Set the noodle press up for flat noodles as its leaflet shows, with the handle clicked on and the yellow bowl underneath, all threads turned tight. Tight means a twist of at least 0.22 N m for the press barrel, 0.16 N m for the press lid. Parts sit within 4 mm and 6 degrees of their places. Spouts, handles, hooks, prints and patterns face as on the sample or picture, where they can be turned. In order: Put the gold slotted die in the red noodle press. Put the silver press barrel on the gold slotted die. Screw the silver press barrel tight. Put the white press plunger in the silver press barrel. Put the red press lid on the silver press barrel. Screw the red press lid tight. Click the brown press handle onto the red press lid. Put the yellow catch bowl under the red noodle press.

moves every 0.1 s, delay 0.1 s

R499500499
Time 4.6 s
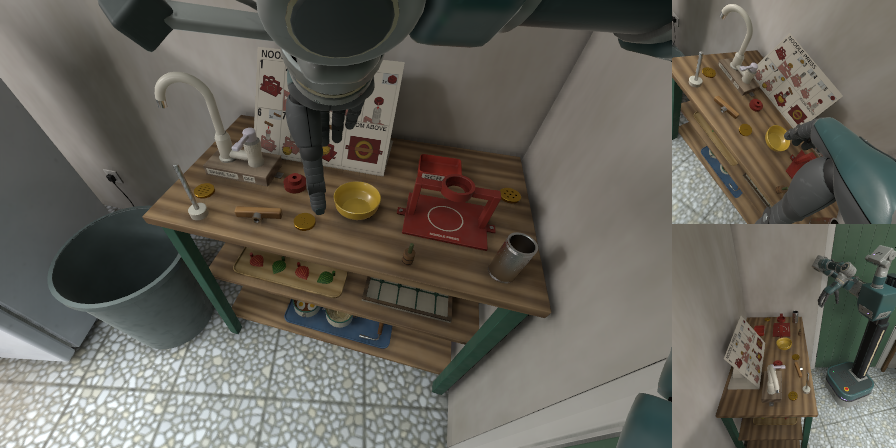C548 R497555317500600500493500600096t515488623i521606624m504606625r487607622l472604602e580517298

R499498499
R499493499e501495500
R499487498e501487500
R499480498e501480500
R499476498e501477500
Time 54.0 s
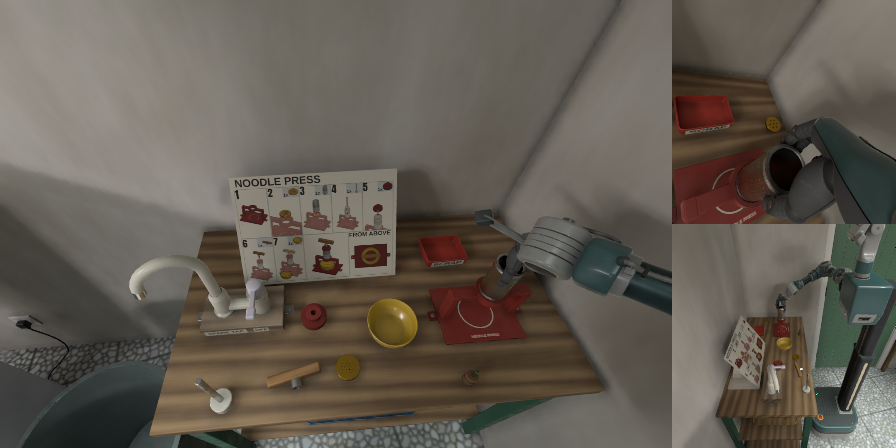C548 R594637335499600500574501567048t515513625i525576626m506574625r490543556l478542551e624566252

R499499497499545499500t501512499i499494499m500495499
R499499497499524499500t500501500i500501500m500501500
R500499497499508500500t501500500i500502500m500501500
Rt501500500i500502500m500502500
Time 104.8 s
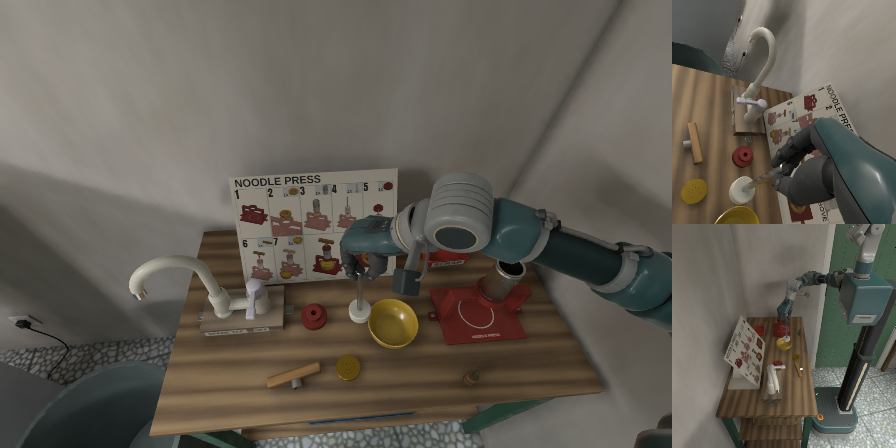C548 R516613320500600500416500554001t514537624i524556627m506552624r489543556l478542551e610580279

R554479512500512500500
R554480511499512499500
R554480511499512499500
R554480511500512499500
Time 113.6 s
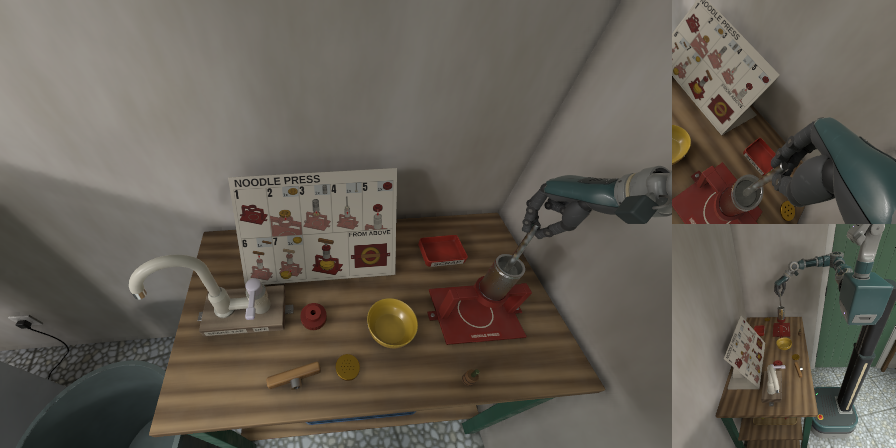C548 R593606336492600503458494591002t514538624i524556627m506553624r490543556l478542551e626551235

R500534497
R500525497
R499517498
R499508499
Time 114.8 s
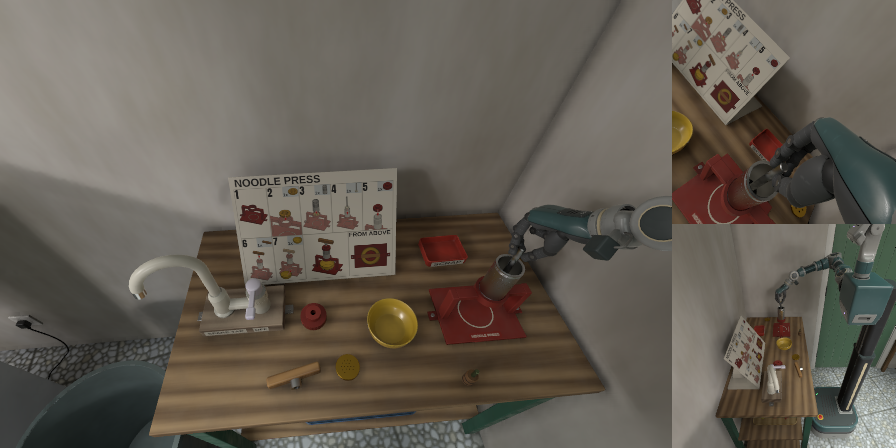C548 R593621336492600503459494591003t514537624i525557627m506553624r490543556l478542551e626552237

Rt501498500i499502500m500503500
R499497500t501497500i499503500m500504500
R499487499t500492500i500510499m500511501r500498503l501498502
R499476499t500492500i500509499m500511501r500499503l500499503
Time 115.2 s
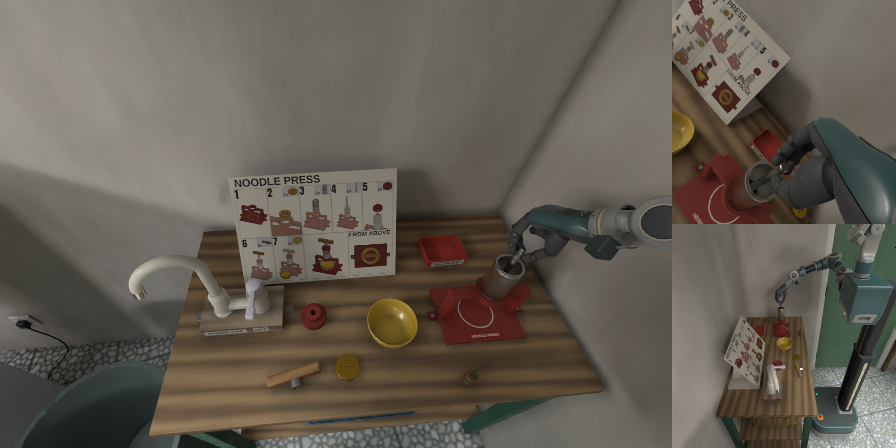C548 R593620336492600503458494590010t514534624i524560626m506557624r490543556l478542551e626552237

R499471498i500506499r500498507l501498505
R498474499t501498500i500501500l500499504
R499484499r500500504
Rr500500502l500500502
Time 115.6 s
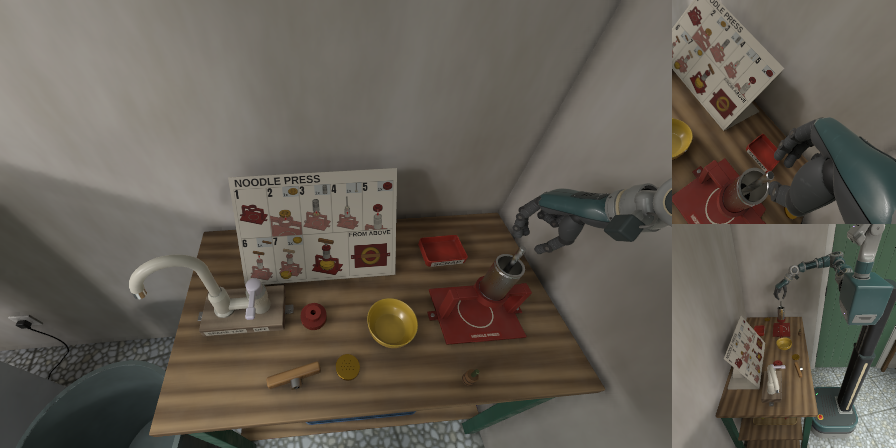C548 R593610336492600503458494590025t515527624i524568626m506567625r490541563l478540557e626550235

R499499499r500500502
Rl501500502
hold
R492499499t500494500i500505500m501506500
R482498498t500488500i500511500m501511500
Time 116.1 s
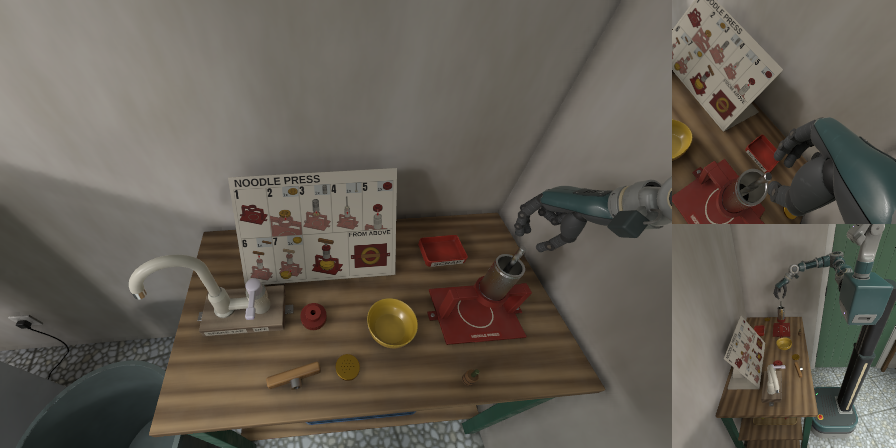C548 R593609335492600503458494590025t515527624i524567626m506567625r490541565l479539559e626550235

R468502498t500484500i500515500m500515500
R456510498500500499500t500483500i500517500m500517500r500499501
R448518498t500485500i500515500m500515500
R445521498t500490500
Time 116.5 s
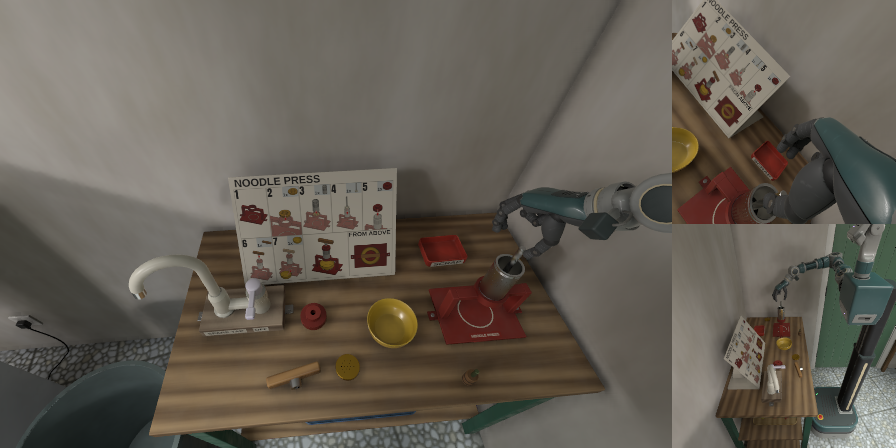C548 R583611335492600503458494590058t515511624i524583626m506583625r490540566l479540559e626552238

R446523497
R446524497500500499500
R446525497e493527532
R446525497
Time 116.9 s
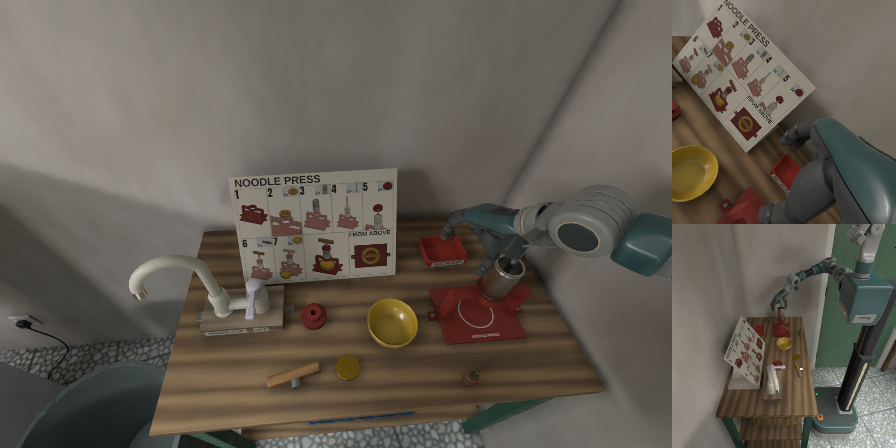C548 R562620335493600503458495590077t515501624i524593626m507593625r490540566l479540559e625561248

R447525498500500499500
R448527498
R450529498499500498500
R452532498
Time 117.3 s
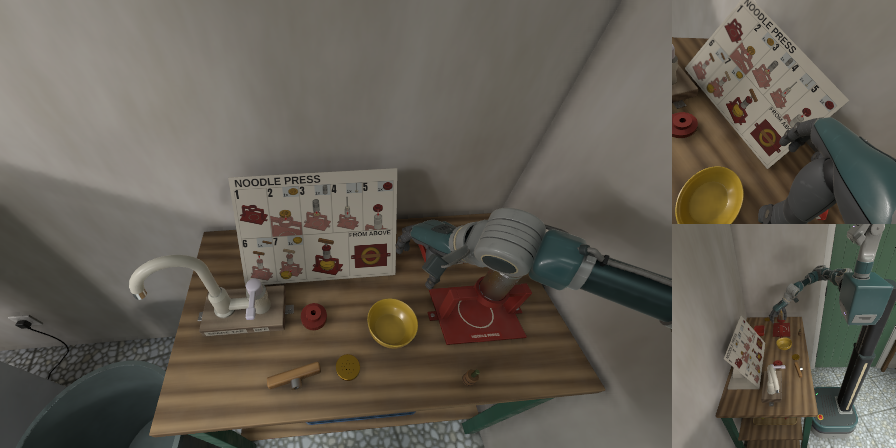C548 R541631335494600502458496590077t515501624i524593626m507593625r490540566l479540559e620575263

R452534498500501498500
R453534498500501498500
R453533498500500498500e465535525
R453534498e464532522
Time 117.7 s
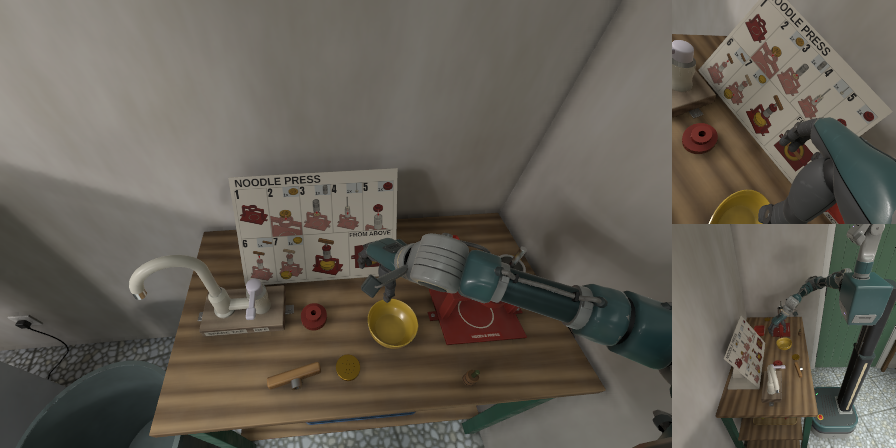C548 R522645334497600501458498591077t515501624i524593626m507593625r490540566l479540559e608591275

R453534498500500499500
R453535498499500499500
R455535498
R458535498500500499500
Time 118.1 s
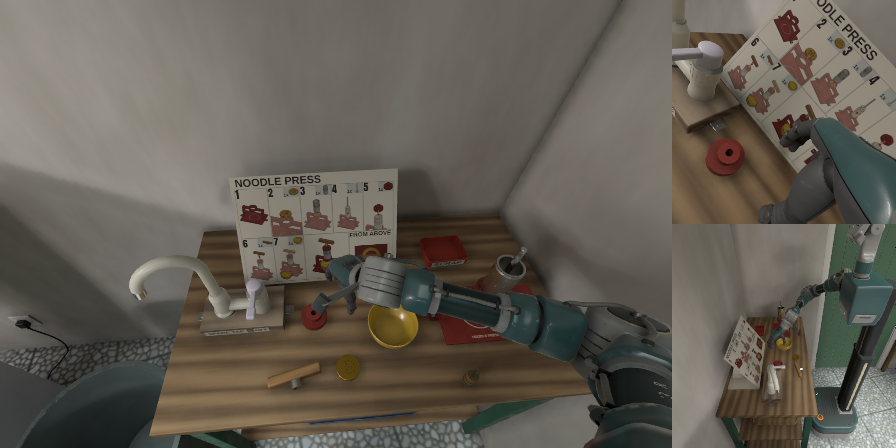C548 R504659334499600500458500591077t515501624i524593626m507593625r490540566l479540559e592605283

R467531498
R477525498
R488516499
R495508498
